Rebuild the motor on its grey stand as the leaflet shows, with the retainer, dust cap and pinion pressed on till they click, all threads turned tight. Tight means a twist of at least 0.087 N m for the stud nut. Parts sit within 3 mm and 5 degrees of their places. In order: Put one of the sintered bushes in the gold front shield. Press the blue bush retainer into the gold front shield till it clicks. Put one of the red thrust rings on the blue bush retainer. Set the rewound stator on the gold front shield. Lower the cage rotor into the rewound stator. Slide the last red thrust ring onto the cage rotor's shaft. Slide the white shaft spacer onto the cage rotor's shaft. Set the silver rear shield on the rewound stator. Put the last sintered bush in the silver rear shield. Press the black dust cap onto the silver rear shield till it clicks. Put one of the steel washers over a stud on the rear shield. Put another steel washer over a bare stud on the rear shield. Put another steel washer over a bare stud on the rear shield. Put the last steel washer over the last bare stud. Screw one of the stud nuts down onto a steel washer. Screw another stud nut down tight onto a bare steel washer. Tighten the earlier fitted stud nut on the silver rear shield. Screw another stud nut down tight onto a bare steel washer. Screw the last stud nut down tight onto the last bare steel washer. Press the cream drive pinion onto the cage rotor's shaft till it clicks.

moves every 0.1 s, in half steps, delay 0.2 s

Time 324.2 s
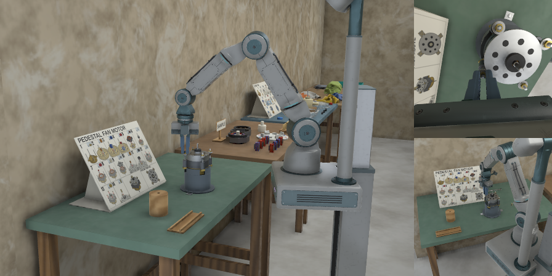C512 R476618725500600501599500487009e542506703

R500500500500556500500
R500500500500554500500
R500500500500534500500
hold
R500500500501504502500
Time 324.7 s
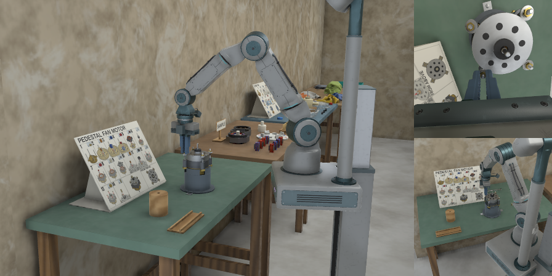C512 R476618725501600500584499445009e542507700

hold
hold
R500500500500518500500
R500500500500534500500
R500500500500542500500
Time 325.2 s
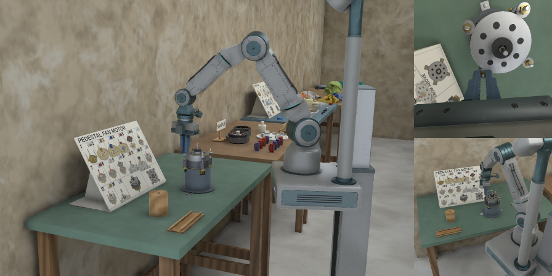C512 R476618725500600500580500441009e542507699

R500500500500540500500
R500500500500526500500
hold
hold
R500500500500502500517
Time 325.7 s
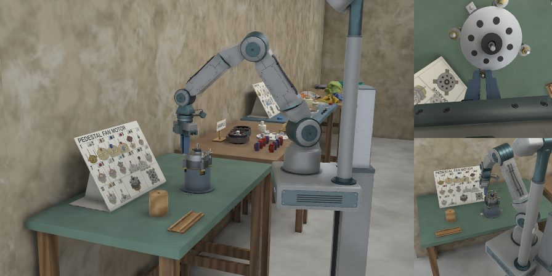C512 R476618725501600500563500422009e541508697

hold
hold
hold
R500496500
R500476500
R503450503500498500500
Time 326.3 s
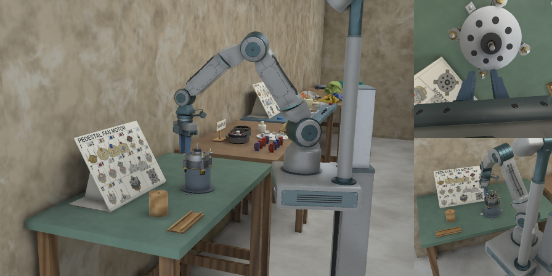C512 R476618725501600500562500422026e541508697

R512430523501486502500
R520428550500470500500
R532460580500454500500
R541500600500440500500
R545534607499436498500
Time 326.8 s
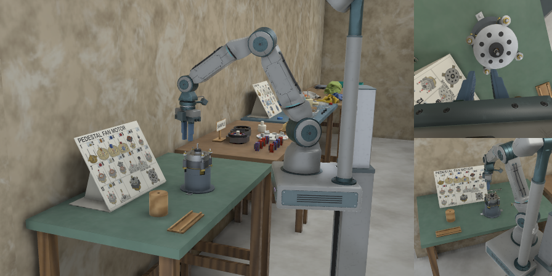C512 R480604735500600500577500436026e550502702

R545550605501436497500
R543564602502438499500
R542572596500440500500
R538582591500444500500
R535590583502448499500
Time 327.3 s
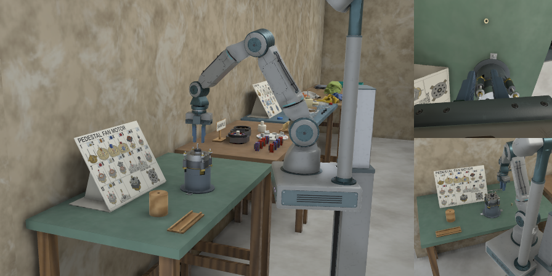C512 R492617762500600500599500487026e546506717

R530594568502456499500
R524594553500466500500
R514582536500478500500
R506562519501490502500
R502534506503496501500
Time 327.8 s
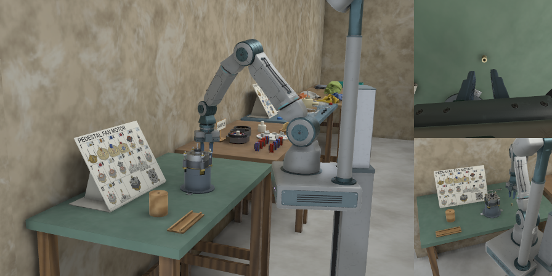C512 R499641778501600499597499523026e537516734

hold
R499500498500500500500
hold
R500502500
R499512498
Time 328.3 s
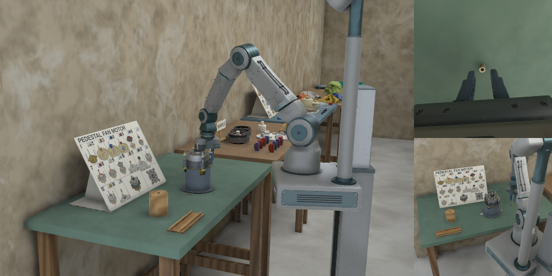C512 R500646779500600500597500524026e535519736

R499524496
R499536496
R499542496
R499536498
R500526500
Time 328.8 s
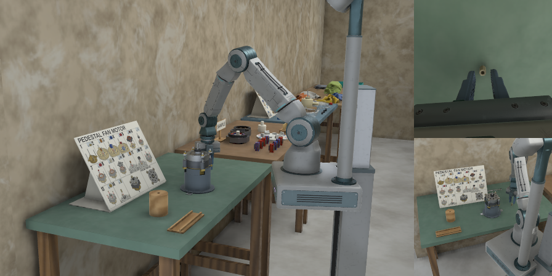C512 R499653778500600500597500524026e532522738

R500512500
hold
hold
R500500500500500500474
hold
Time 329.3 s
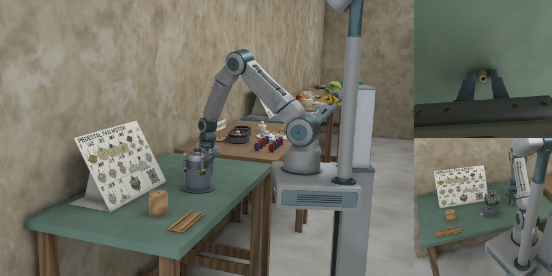C512 R499656778500600500597500524026e531524740

hold
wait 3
R500488500
R502470499
R501442496500498500500
R499420492500494500500
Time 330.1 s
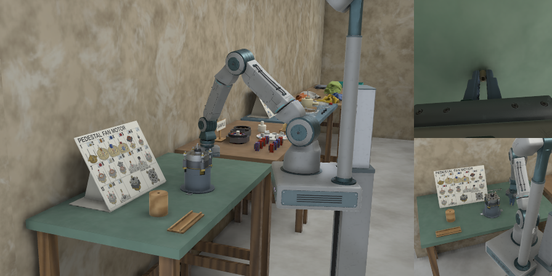C512 R499653778500600500597500524011e532523739

R496402480500488500500
R493392466500482500500
R490392451499474498500
R488398439499466498500
R484408425499460498500
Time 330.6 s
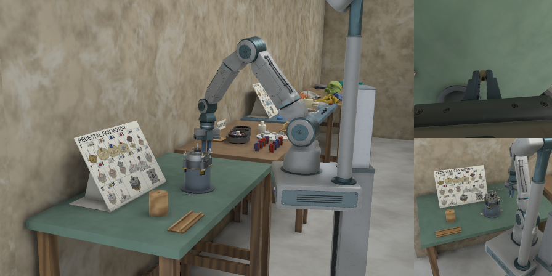C512 R498628771500600500593500537011e544509727

R483416415500454500500
R482428405500448500500
R480438399499444498500
R480450399499444498500
R479464404500448500500
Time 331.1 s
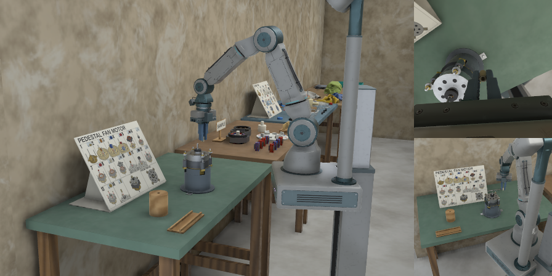C512 R493607748500600500568500573011e558499715

R483482421498458501500
R488494443498470501500
R493500471500484500500
R499502490500494500500
hold
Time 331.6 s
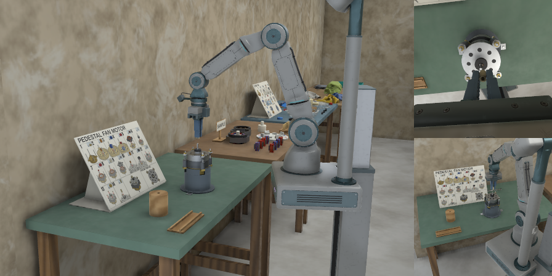C512 R489602731500600500540500592011e562498710

R501500502
hold
hold
R501510502
R501520502
R500524500
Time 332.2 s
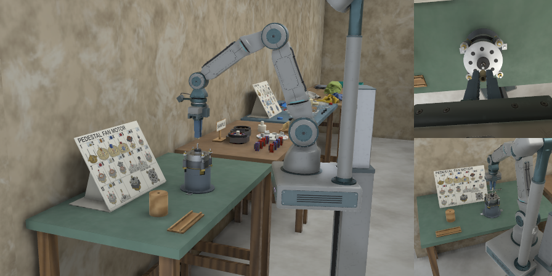C512 R489602730500600500539500592011e561498710

R500520500
R500518500
R500518500
R500520500
R500520500
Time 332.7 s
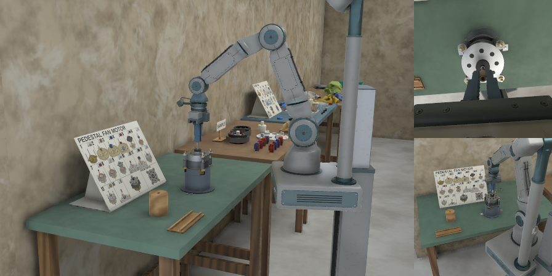C512 R489608731500600500539500592011e558499711

R500516500
R500514500
R500512500
R500516500
hold
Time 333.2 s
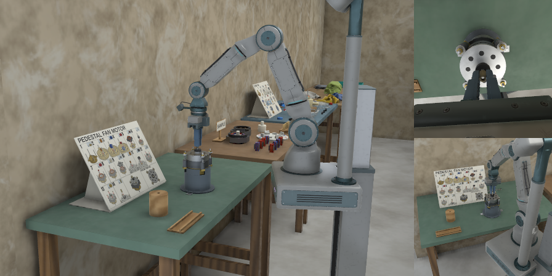C512 R489612731500600500539500592011e557500711

hold
hold
R500508500
R502504499
R502500499
R500498500
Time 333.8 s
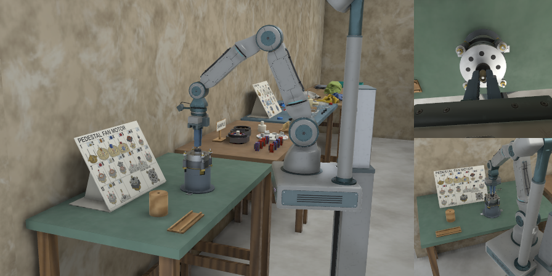C512 R489612731500600500539500592011e557500711

R500498500
hold
hold
R500498500500500500534
hold
hold
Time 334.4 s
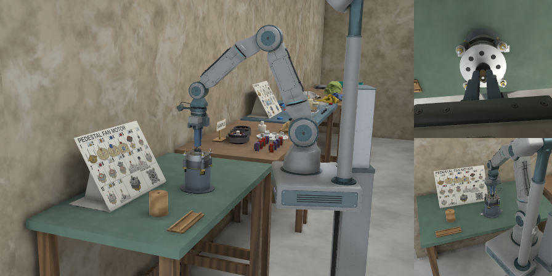C512 R489612730500600500539500592014e557500711

hold
R500486500
R500460500
R508430499
R520408496
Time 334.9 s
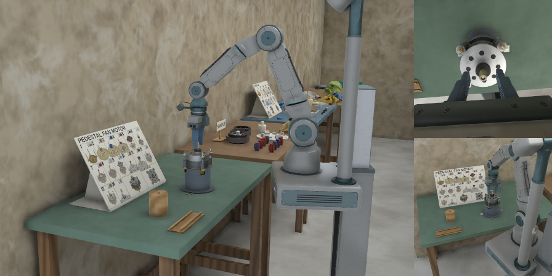C512 R489609730500600500539500592045e559499711

R539404491
R564420483
R572442483
R562462484
R541480489
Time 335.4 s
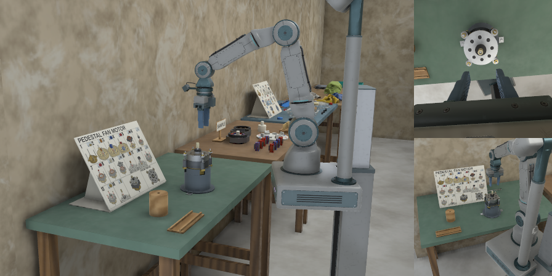C512 R499588728499600500539500592045e580493707

hold
R504498499
hold
hold
hold
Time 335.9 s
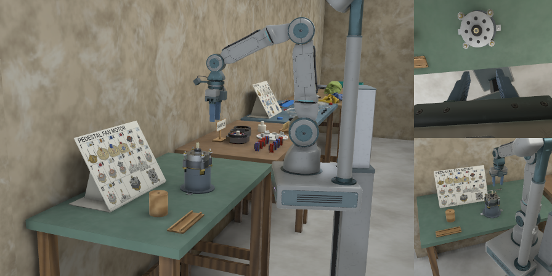C512 R506584726500600500539500592045e586493706

hold
hold
hold
hold
hold
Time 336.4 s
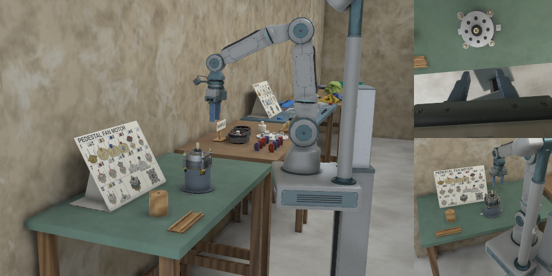C512 R506584726500600500539500592045e586493706

hold
hold
hold
hold
hold
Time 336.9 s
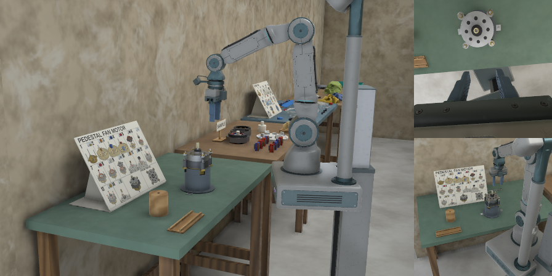C512 R506584726500600500539500592045e586493706

done
